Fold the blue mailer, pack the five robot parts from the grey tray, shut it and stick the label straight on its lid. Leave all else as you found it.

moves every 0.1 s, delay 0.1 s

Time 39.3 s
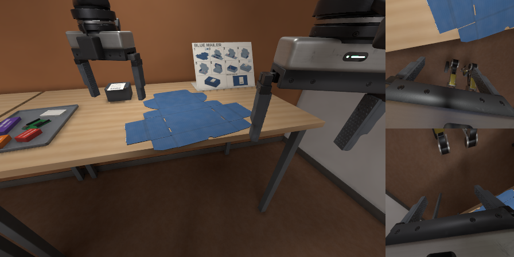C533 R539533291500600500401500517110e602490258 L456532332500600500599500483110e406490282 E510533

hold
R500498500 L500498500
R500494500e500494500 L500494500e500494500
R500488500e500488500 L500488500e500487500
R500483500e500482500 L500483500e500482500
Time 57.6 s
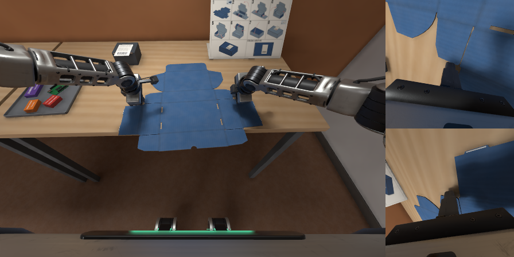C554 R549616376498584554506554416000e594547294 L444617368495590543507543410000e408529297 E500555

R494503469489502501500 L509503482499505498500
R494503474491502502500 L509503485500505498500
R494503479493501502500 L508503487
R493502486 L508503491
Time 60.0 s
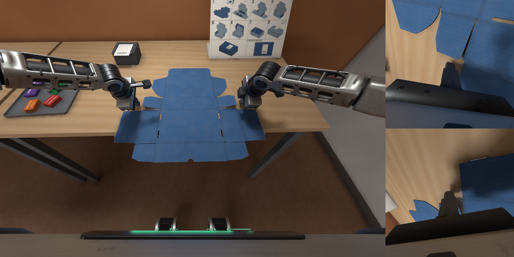C554 R553615364499591542503542409000e600544290 L441615361499591542502542409000e401527293 E500555

R484503499 L516502500
R482493500 L518493500
R482485500 L518486500
R475479499 L525480500
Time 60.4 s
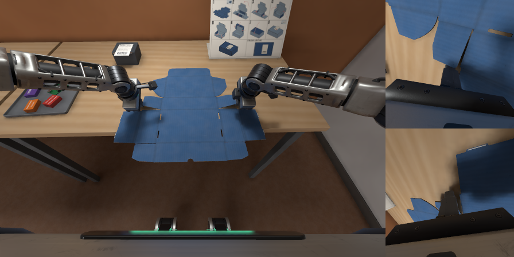C554 R548612364501591542502542409000e597544292 L446613362497590543503543410000e404526295 E500555

R469479499 L531478500
R464483499 L537482500
R465486499 L534486501
R464493499499500500500e476496514 L535493501e523496512
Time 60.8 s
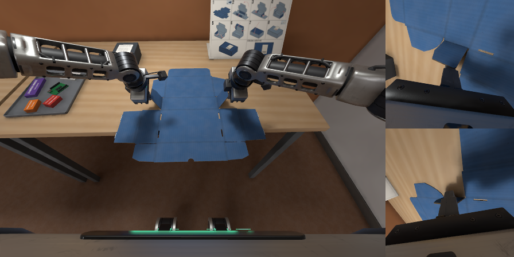C554 R535604363499591542503542409000e592541296 L459604362499590543502543410000e409522298 E500555

R464500499 L536500501e527498513
R465508499 L535509501
R468514499 L533514501
R479511499 L521511500
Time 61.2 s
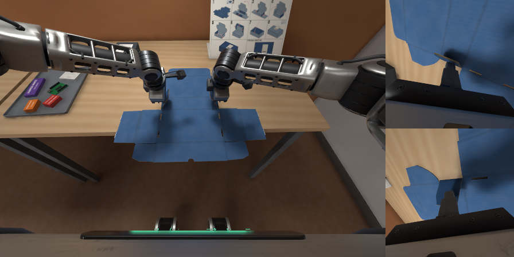C554 R521606363500591542502542409000e580543301 L474606362499591542502542409000e421524303 E500555

R492501500 L508501500
R506482501 L494483500
R516467499 L484467498
R528465488501500500500 L473465487501500500500
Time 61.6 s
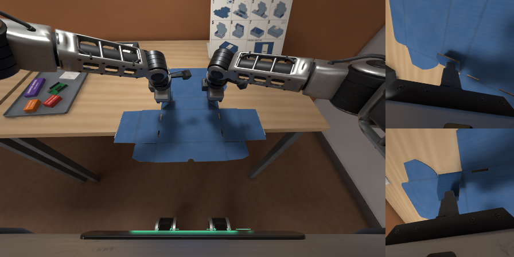C554 R522600363500591542502542409000e582540301 L473600362499590543502543410000e418521302 E500555

R537473477504500500500 L464473475504500500500e457478477
R541485472513499501500 L459486470513501500500
R540495471522498502511 L462495470522502500511
R536504470525498502500 L466503469525502499500
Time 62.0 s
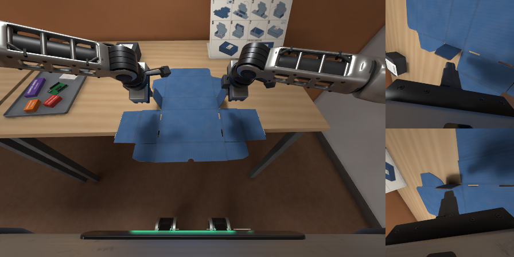C554 R538592352498581558503558419010e604538289 L457593350500581558501558419000e398517290 E500555

R531508471525498502500 L471508469525502499500e457534462
R527510471524498502510e532513455 L474511469524502499510e463544458
R524511469524498502500e525512457 L477512469524502499500e471543457
R522511468523498501509 L479511468524501500509
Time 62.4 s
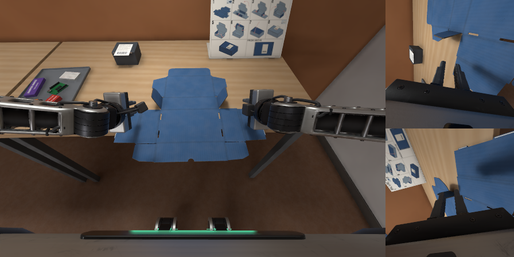C554 R550596339494555583503583445021e618544270 L445597337503555583500583445021e383533273 E500555

R518512466523498501500 L483512466524501500500
R514511465523498501500 L488512464523502500500
R510511462524498502510 L491513461524502500510
R507512458526498502500 L495513457526503499500
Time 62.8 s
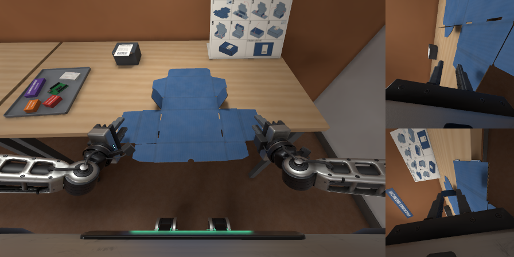C554 R557601324490525596502597475040e622551256 L439602321505524597499597476040e380545263 E500555

R504512457526498502500 L499512457525503499500
R501506472517498501500 L501507472516502499500e508527494
R499501491e497506502 L501502490
hold
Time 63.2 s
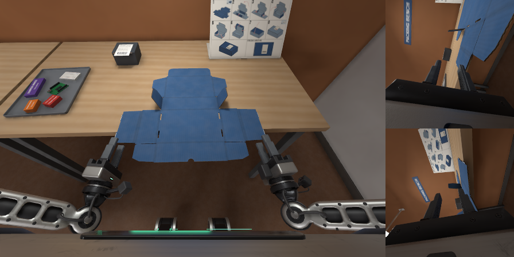C554 R558604312487500599500600500040e620558253 L439604309508500600501600500040e382555260 E500555

hold
hold
R499503500500500500496 L501503500500500501496
R497516501 L505517501e508515499
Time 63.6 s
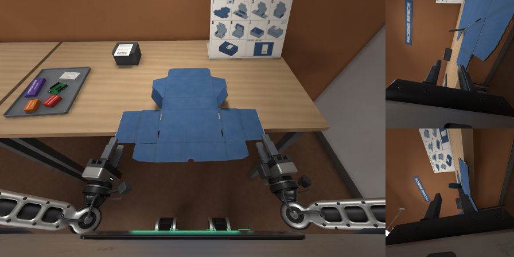C554 R558604312488500599500600500036e620558253 L439605309508500600500600500036e383555261 E500555

R492530501500500500496 L510530501500499500496e515527500
R481530501 L521530500e520532500
R471522500 L530521500e522530502
R472511499 L529511500
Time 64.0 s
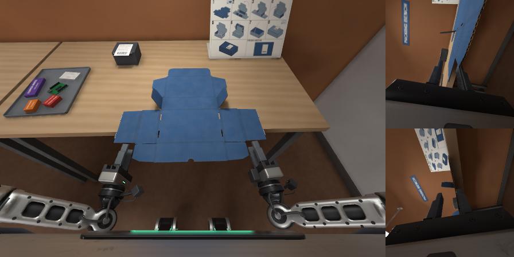C554 R550615312487500599500600500032e612569257 L448616310507500600500600500032e391568261 E500555

R478504499499500500468 L523505500500500500468
R487501500 L513501500
R495500500
hold
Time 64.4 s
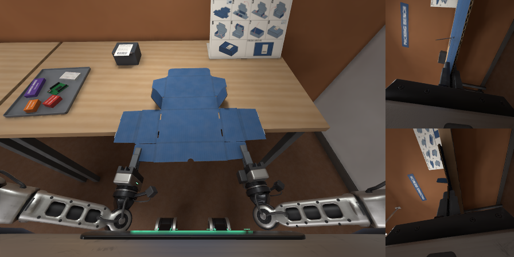C554 R545617312488500599501600500002e608572258 L453617310506500600500600500002e394571262 E500555

R495499500498499501500 L505499500498501500500
R496498500490499500500 L504498501490501499500
R496495501480499500500 L504496501480501499500
R496494502471499500500e518473504 L504495502471500499500
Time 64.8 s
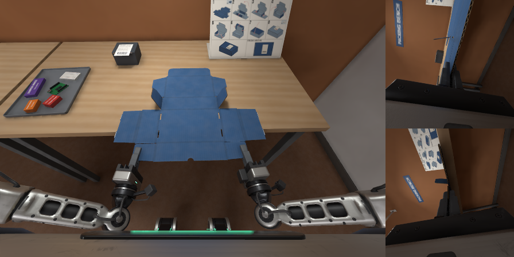C554 R545616313488515598502599486002e612568258 L453617310506514599500599486002e390567261 E500555

R496493502466500500500e518469508 L503494502466500499500
R495493502465500500500e514470511 L503494502466501499500e482470500
R496494502467499500500e509473513 L503495502467501499500e487473502
R496495502469499500500e505474516 L504496502469501498500e492474508
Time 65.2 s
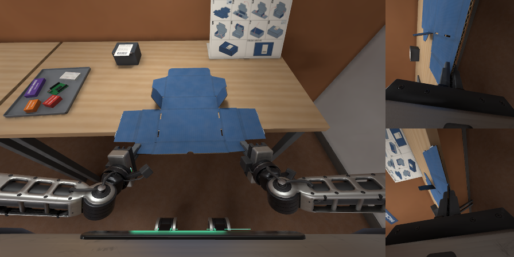C554 R545614314489558581503581442002e618556262 L453614311506558581502582442002e383554262 E500555

R496495502469500500500 L503496503469501498500
R496496503469500500500 L503497503469501499500
R496497503469500500500 L503498503469501499500
R497497504468500500500 L503499503468501499500
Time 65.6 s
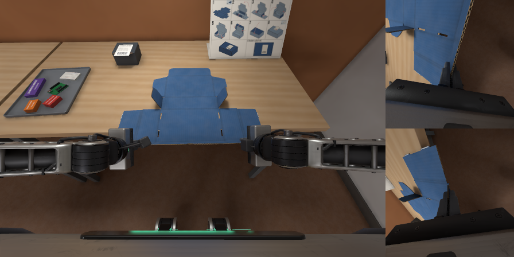C554 R545612315490587548503549413002e617546270 L453613313508587549502549413002e382544268 E500555

R497497505467500500500e487492524 L503499504468500499500
R497498506465500499500e480498528 L503500505465500498500e516497525
R497499506461500499500 L502501506461500498500e522503529
R497500507460500498500 L502502507460500498500
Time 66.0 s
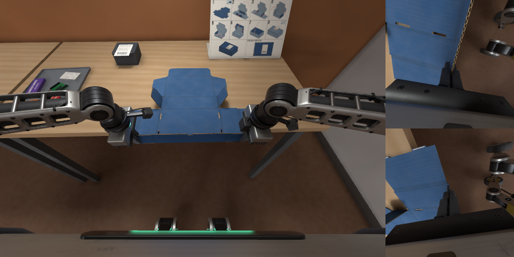C554 R545612318491600499503499400002e610544281 L453612316509600500503500400002e388541278 E500555

R497501508462501498500 L502502507462500499500
R497501506466500499500e458505532 L502503506466499499500
R497502505469500499500e456505528 L502504505470499499500
R498502504472500498500 L502504504473499500500
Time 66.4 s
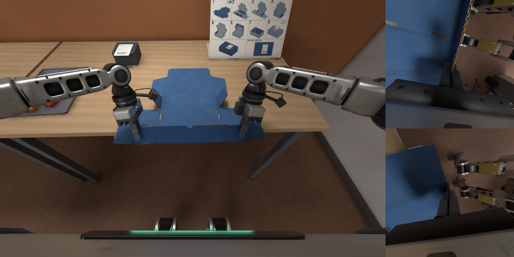C554 R544612321492586450503450414002e593546294 L453612318511586451502450413002e403545291 E500555

R498501501489500499500 L503502502489499500500
R498499498511500500500 L502500498511499501500
R498497495525499500500 L502498496525500501500
R498497494530499501500 L502498494530500501500
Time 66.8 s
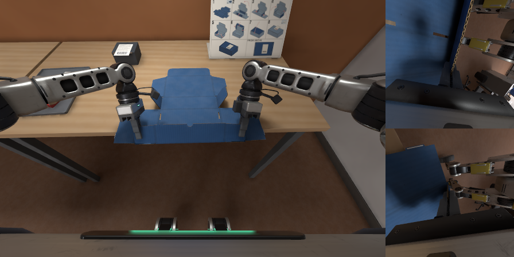C554 R544612320492589455502455411002e595546293 L453612318511589456502456410002e401545290 E500555

R498497494533499501500 L502499494534500501500
R497496498532491503500 L502499496533505500500
R496497505527477503500 L502499500528512499500
R493497512521464501500 L503499505522520500500e490493490
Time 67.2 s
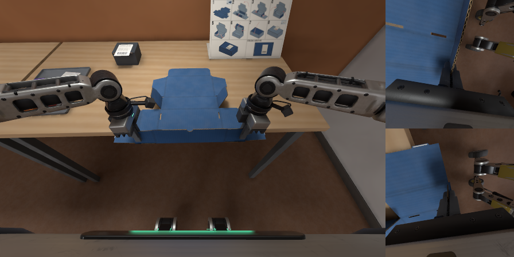C554 R544611320492600498518499402002e608542283 L453611317510600499495500400002e389541279 E500555

R490496515517457498500 L505499508517525502500
R486495516512454496500 L507498510512529504500
R483495515508453494500 L508497511508531505500
R480496513504453492500 L510497513504533506500
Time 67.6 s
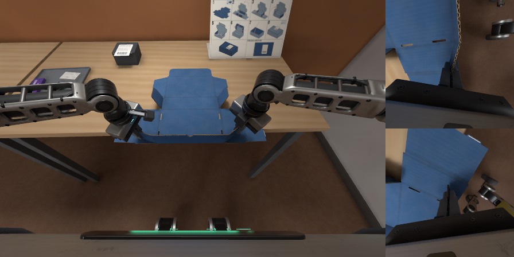C554 R540609326494599511575512435002e605541287 L455610321508599514455517412002e388539279 E500555

R478497510502454492500 L511498513502534507500
R478498507501454491500 L513498512501535507500
R477499504500454491500 L514498510501534507500
R478500501500455491500 L515499509500535507500
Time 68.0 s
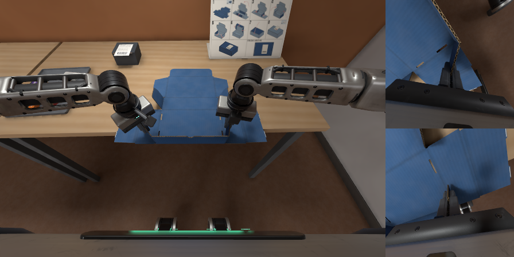C554 R530609329500599511600500498002e595539295 L460609325505599512417511446002e395538286 E500555

R479501497500455491500 L516499507500536508500
R481501493500456491500e478492513 L517500505500536508500e521492518
R483502491500457491500e480491511 L517500503501536508500
R486502490500462492500 L517501501501537508500
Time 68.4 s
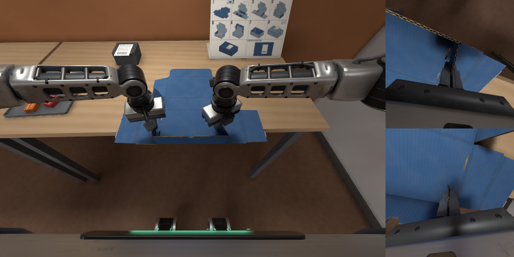C554 R522609327505599513579488560002e586536300 L467609328500599511400501496002e403535294 E500555

R490502490500470493500 L516502498500537508500
R498501496500489497500 L515502495500537508500
R506499505500512502500 L515503493500538509500
R513498510499531506500 L514504490500539509500
